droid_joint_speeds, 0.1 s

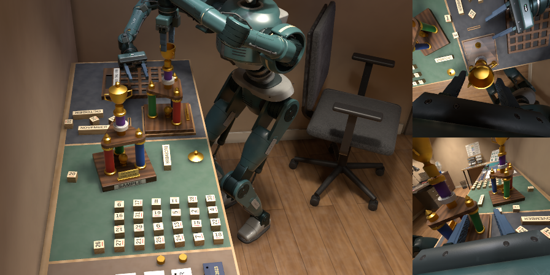R joints 66 77 -86 113 -18 33 -94, 436 -178 172, 31 91 -27, 95 -32 -1, 54. L joints 118 3 -84 82 -63 101 26, 377 -62 350, 0 0 -100, -84 -54 0, 67. Torso joints 330. Base. Camera 1368 1315 1202, -52 -60 -60, -77 63 4

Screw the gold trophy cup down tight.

[0.00, -0.01, 0.00, -0.01, 0.00, 0.00, 0.00, 0.50, -0.21, -0.01, 0.19, 0.03, -0.21, 0.13, -1.61, 0.39, 0.002, 0.000, 0.000, 0.00]
